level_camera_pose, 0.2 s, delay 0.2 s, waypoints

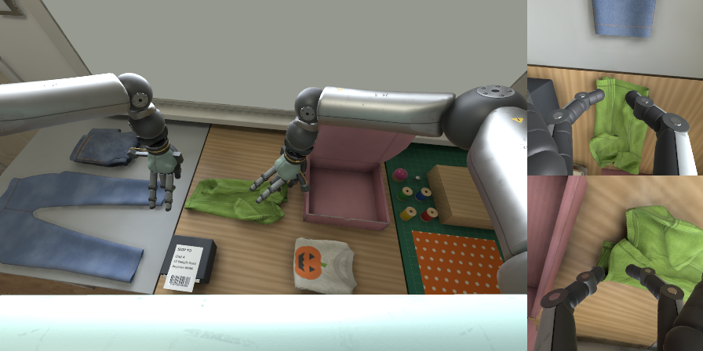R 68 658 381, -11 99 -5, -90 -12 -42, 26, tips 0 -23 145, 23 103 129, 0 21 147, -23 103 129. L -278 636 388, -2 100 -8, 15 8 99, 25, tips 0 22 145, 23 -103 129, 0 -21 146, -23 -101 130. Base. Head 0 57. Camera 748, 0 84 54, 100 0 0
R517665345489599495410488458026t500500500i500500500m500500500r500500500 L431659347498600492515508599025t500500500i500500500m500500500r500500500 B500500500 E500500

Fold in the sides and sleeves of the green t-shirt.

R517667346489599498402488482026t500499500i500499501 L430659347499600492515508599025i500501500m500501500r500499499 B499500500
